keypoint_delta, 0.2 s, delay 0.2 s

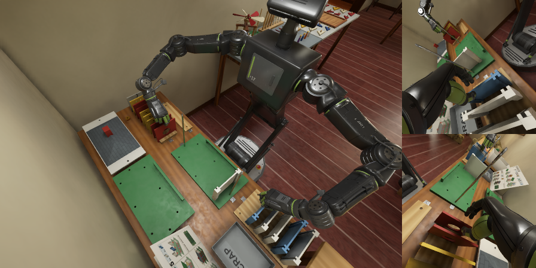R -179 790 639, 2 100 -1, 64 -2 -77, 28, tips 15 25 124, 24 68 126, 7 68 125, -10 41 65, -21 39 59. L 312 781 192, -11 99 -8, 65 2 -76, 20, tips 15 -29 124, 24 -64 125, 7 -64 125, -10 -40 66, -21 -39 60. Base. Camera 939, 3 82 57, 100 -4 0

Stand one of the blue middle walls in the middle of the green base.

R500500500503500496497500503t500500500m500501500r500500500l500501499 L499536500502501502501501501t500500500i500500500m500500500r500500500l500500500
